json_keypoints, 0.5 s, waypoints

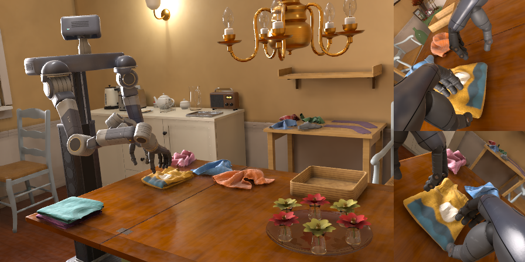R 471 -18 864, -13 9 -99, -17 98 11, 43, tips 15 18 124, 21 76 125, 4 76 125, -12 77 121, -28 79 109. L 340 10 870, 14 -7 -99, -92 -38 -11, 44, tips 15 -17 124, 21 -76 125, 4 -76 125, -12 -77 121, -28 -79 109. Base. Camera 1687 -1253 1362, -61 77 -19, 79 61 -7
{"right": {"points": [486.4, -28.5, 982.2, 476.3, -48.7, 860.1, 465.6, 13.4, 867.2], "thumb": [14.9, 17.9, 124.4], "index": [21.2, 76.3, 125.4], "middle": [4.1, 76.2, 125.1], "ring": [-12.5, 77.1, 121.4], "little": [-27.5, 78.9, 109.2]}, "left": {"points": [322.8, 18.1, 988.6, 310.5, -1.9, 866.7, 369.2, 22.4, 873.5], "thumb": [15.0, -17.2, 124.3], "index": [20.7, -76.2, 125.2], "middle": [3.7, -76.1, 125.3], "ring": [-12.5, -77.0, 121.3], "little": [-27.9, -78.8, 109.4]}, "base": [0.0, 0.0, 0.000]}

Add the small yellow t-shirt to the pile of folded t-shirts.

{"right": {"points": [488.0, -28.4, 946.1, 478.0, -49.9, 824.2, 466.2, 12.4, 830.9], "thumb": [15.1, 17.5, 124.4], "index": [21.3, 76.5, 125.4], "middle": [4.1, 76.4, 125.2], "ring": [-12.6, 77.5, 121.3], "little": [-27.4, 79.5, 109.3]}, "left": {"points": [326.1, 15.4, 947.4, 314.8, -6.3, 825.6, 372.3, 21.0, 832.2], "thumb": [14.6, -17.1, 124.0], "index": [20.7, -76.4, 125.2], "middle": [3.7, -75.7, 124.8], "ring": [-12.5, -76.8, 121.3], "little": [-27.8, -78.6, 109.4]}, "base": [0.1, 0.2, 0.000]}
